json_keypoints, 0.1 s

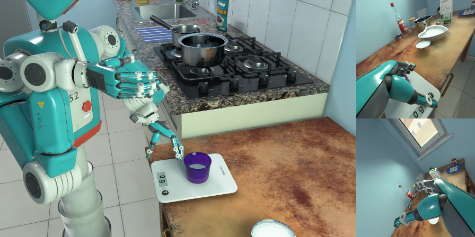R 358 -90 430, 55 83 7, 83 -54 -13, 63, tips 10 -8 81, 14 69 82, 3 70 83, -8 70 80, -19 69 68. L 298 44 134, 19 -50 -85, -93 -37 1, 63, tips 10 8 81, 14 -70 82, 3 -70 83, -8 -70 80, -19 -69 67. Camera 636 -474 616, -43 74 -51, 87 49 -1
{"right": {"points": [291.2, -189.9, 421.4, 323.2, -67.7, 434.8, 392.3, -113.1, 424.3], "thumb": [9.8, -7.6, 81.3], "index": [13.9, 69.4, 82.1], "middle": [2.6, 69.8, 82.7], "ring": [-8.3, 70.1, 80.3], "little": [-18.6, 68.6, 67.6]}, "left": {"points": [274.5, 103.9, 235.5, 259.2, 28.7, 134.2, 336.5, 59.9, 133.7], "thumb": [10.0, 7.6, 81.2], "index": [13.8, -69.7, 82.0], "middle": [2.7, -70.0, 83.0], "ring": [-8.1, -70.1, 80.2], "little": [-18.8, -69.0, 67.4]}}

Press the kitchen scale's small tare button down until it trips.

{"done": true}
